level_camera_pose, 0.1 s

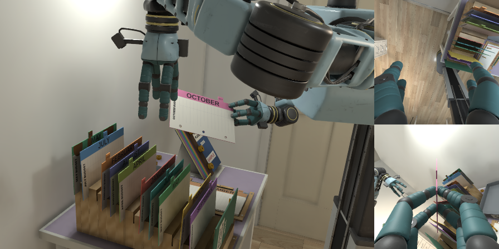R 164 349 1130, -90 -15 -42, -39 72 57, 0, tips 18 -5 130, 19 6 130, -19 6 131, -19 -5 131. L -41 201 687, 0 100 0, 11 0 99, 112, tips 19 66 131, 19 -66 131, -19 -66 131, -19 66 131. Base. Camera 663, 2 33 94, 100 -6 0
R541587533410485458461572557000t500500500i500500500m500500500r500500500 L490550422500600500511500599112t500500500i500500500m500500500r500500500 B500500500

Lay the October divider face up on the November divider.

R548594533405485472472582549000t500521488i500469477m500468477r500532477
